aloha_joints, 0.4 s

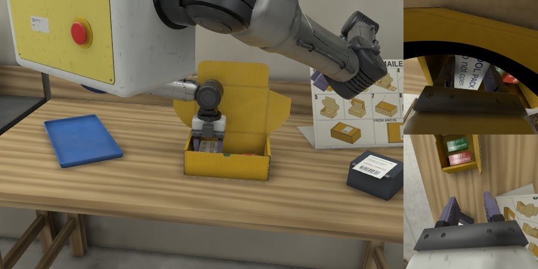R joints 60 20 -44 56 77 -103 -94, 629 -171 266, -26 43 -87, 86 52 0, 50. L joints 38 22 -72 91 43 -86 95, 430 67 52, -1 0 -100, 52 -86 0, 58. Torso joints 492. Base. Camera -498 -601 608, 73 55 -41, 61 -79 2
[0.661, 0.382, -1.261, 1.592, 0.750, -1.495, 1.650, 0.61, 1.044, 0.343, -0.773, 0.975, 1.350, -1.790, -1.648, 0.54, 0.492, 0.000, 0.000, 0.000]

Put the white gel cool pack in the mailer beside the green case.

[0.633, 0.357, -1.275, 1.507, 0.712, -1.429, 1.624, 0.77, 1.044, 0.343, -0.773, 0.974, 1.350, -1.790, -1.649, 0.54, 0.492, 0.000, 0.000, 0.000]
